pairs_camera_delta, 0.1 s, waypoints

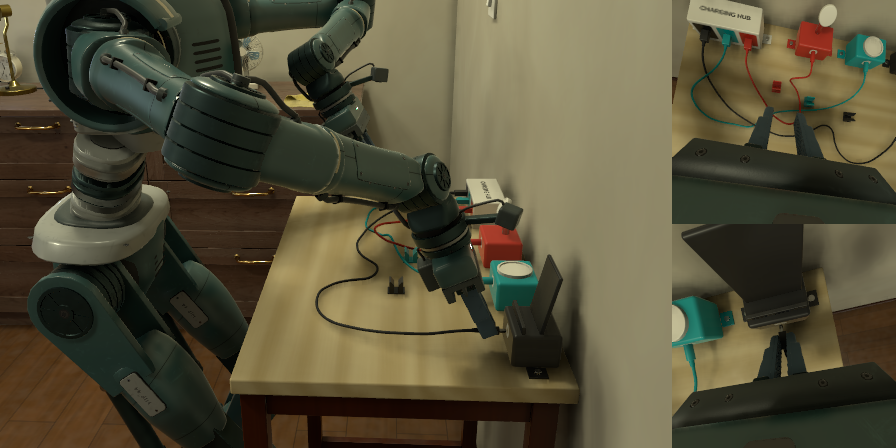R 190 127 890, 45 84 30, -8 37 -92, 9. L 71 -93 1181, 54 81 24, -15 37 -92, 30. Base. Camera 496, -2 -93 -38

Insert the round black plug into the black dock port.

R: position x=+14 y=-1 z=-2 rotation rx=-0.1 ry=-0.3 rz=-0.2 grip=-9 | L: position x=+0 y=+0 z=+0 rotation rx=-0.1 ry=-0.4 rz=+0.1 | base forward=+0 left=+0 turn_left=+0.0
